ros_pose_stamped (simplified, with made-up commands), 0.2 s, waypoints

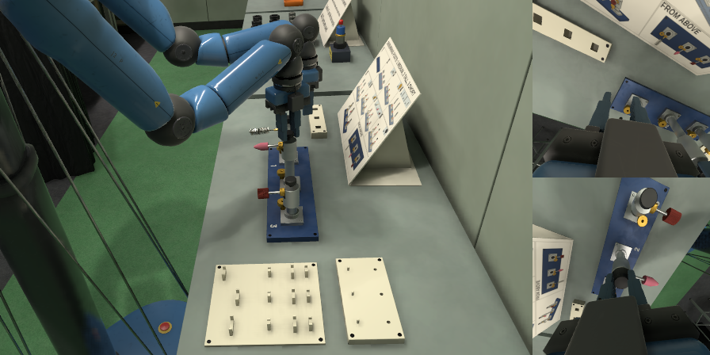R 515 26 177, 0 0 -100, -97 -26 0, 24. L 620 216 142, 0 0 -100, 0 -100 0, 36. Base. Camera 257 -886 707, 17 80 -57, 97 -24 -5
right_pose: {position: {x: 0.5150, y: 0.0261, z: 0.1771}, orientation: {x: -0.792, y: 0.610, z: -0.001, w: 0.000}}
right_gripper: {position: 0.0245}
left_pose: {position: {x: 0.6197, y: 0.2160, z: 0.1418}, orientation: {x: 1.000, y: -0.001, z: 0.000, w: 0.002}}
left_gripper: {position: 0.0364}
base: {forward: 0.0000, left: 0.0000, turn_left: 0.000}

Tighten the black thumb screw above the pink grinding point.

right_pose: {position: {x: 0.5153, y: 0.0262, z: 0.1768}, orientation: {x: -0.696, y: 0.718, z: -0.001, w: 0.000}}
right_gripper: {position: 0.0003}
left_pose: {position: {x: 0.6199, y: 0.2160, z: 0.1416}, orientation: {x: 1.000, y: -0.001, z: -0.001, w: 0.002}}
base: {forward: 0.0001, left: 0.0000, turn_left: 0.000}
